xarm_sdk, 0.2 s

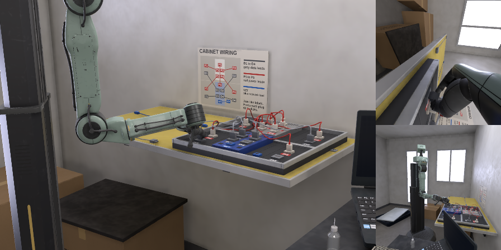R 473 241 56, 63 58 -52, -64 76 8, 9, tips 20 36 148, 21 74 150, 9 54 76, -13 52 68. Base. Camera 161 -1481 531, 15 96 -24, 99 -16 -2
arm.set_servo_cartesian([473.3, 240.6, 56.4, 171.5, 58.5, -147.2])
arm.set_gripper_position(66)
arm.move_thumb(20.5, 36.0, 148.2)
arm.move_index(20.9, 73.8, 150.0)
arm.move_middle(8.6, 54.1, 75.8)
arm.move_ring(-13.4, 51.9, 67.8)
base.move(0.0, 0.0, 0.0)

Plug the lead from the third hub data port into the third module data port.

arm.set_servo_cartesian([473.5, 241.5, 51.2, 172.2, 58.2, -146.7])
arm.set_gripper_position(0)
arm.move_thumb(25.7, 73.8, 132.2)
arm.move_index(27.9, 36.9, 132.0)
arm.move_middle(8.6, 53.5, 76.1)
arm.move_ring(-13.4, 51.1, 68.5)
base.move(-0.3, 0.0, 0.0)
